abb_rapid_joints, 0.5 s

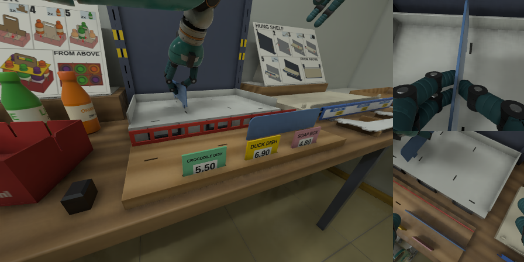R joints -1 93 55 115 -71 81 -94, 436 -378 248, 47 32 -82, 58 -82 1, 126, tips 0 -75 146, 12 74 147, -12 74 147. L joints 109 9 -64 63 -138 94 -15, 622 -113 79, 56 14 -81, 9 -99 -11, 0, tips 0 6 144, 12 -7 146, -12 -7 146. Torso joints 403. Base. Head -19 26. Camera 186 -29 141, 85 -29 -44, -32 -95 0
T_ROB_R: MoveAbsJ [-0.6,93.1,55.2,114.7,-71.0,81.2,-94.4], vmax, fine, tool0;
T_ROB_R: g_MoveTo 126.1;
T_ROB_R: Set_thumb [0.0,-74.9,145.6];
T_ROB_R: Set_index [11.5,73.7,146.7];
T_ROB_R: Set_middle [-11.5,73.7,146.7];
T_ROB_L: MoveAbsJ [108.6,9.0,-63.9,63.0,-138.2,94.4,-15.1], vmax, fine, tool0;
T_ROB_L: g_MoveTo 0.0;
T_ROB_L: Set_thumb [0.0,6.3,144.1];
T_ROB_L: Set_index [11.5,-7.0,145.8];
T_ROB_L: Set_middle [-11.5,-6.7,146.0];
Set_torso [403.5];
Set_base [0.0,0.0,0.0];
Set_head [-18.6,26.1];

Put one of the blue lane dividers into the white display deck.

T_ROB_R: MoveAbsJ [-0.6,93.2,55.2,114.7,-71.0,81.2,-94.3], vmax, fine, tool0;
T_ROB_R: Set_index [11.5,73.6,146.8];
T_ROB_R: Set_middle [-11.5,73.6,146.8];
T_ROB_L: MoveAbsJ [109.1,5.9,-65.4,57.3,-139.1,92.0,-16.4], vmax, fine, tool0;
T_ROB_L: Set_thumb [0.0,-25.0,121.7];
T_ROB_L: Set_index [11.5,19.8,130.0];
T_ROB_L: Set_middle [-11.5,19.2,130.2];
Set_base [0.0,-0.1,0.0];
